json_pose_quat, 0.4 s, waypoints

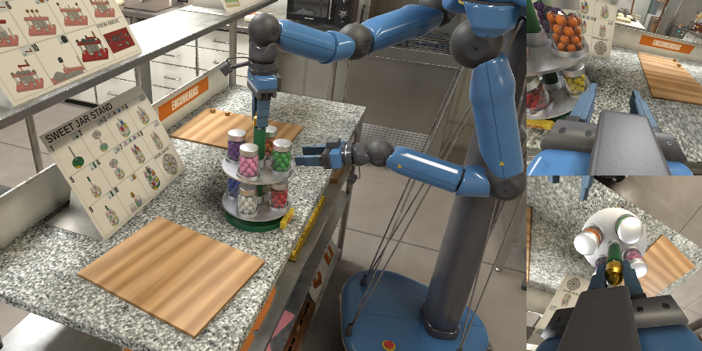R 568 248 1139, 0 0 -100, -39 92 0, 31. L 449 114 978, 93 -26 -26, -27 -96 0, 61. Base. Camera 459 1378 1623, 7 -87 -50, -99 -11 4
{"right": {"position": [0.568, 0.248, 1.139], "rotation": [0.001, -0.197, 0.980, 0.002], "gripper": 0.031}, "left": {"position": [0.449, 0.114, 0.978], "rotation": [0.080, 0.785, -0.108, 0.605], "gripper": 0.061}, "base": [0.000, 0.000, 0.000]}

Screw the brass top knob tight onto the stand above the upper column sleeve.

{"right": {"position": [0.566, 0.249, 1.135], "rotation": [-0.001, -0.197, 0.980, 0.000], "gripper": 0.000}}
